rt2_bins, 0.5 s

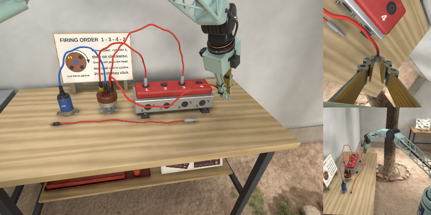R 800 -919 154, 20 -39 -90, 51 -74 43, 17. Base. Camera 149 -496 569, 80 -17 -58, -19 -98 3

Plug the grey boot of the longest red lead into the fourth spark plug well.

0 162 149 154 175 82 86 255 128 128 128
